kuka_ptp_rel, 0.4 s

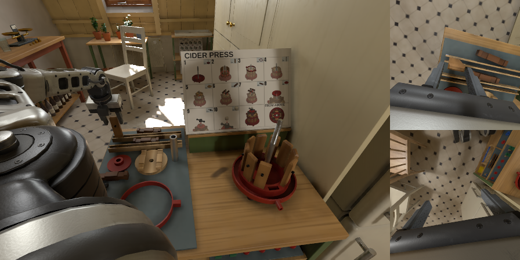R joints -16 133 37 102 -46 94 -146, 369 -283 429, 0 0 -100, 0 100 0, 110. L joints 88 103 -107 62 -85 59 18, 224 761 118, 14 22 -97, 85 -53 0, 48. Torso joints 431. Base. Head 52 37. Camera 94 68 539, 50 63 -60, 78 -62 0

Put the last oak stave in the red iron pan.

L: PTP_REL {A1 -0.27, A2 0.17, A3 0.05, A4 0.61, A5 -0.64, A6 -0.42, A7 0.65}
L: GRIP(6.2)
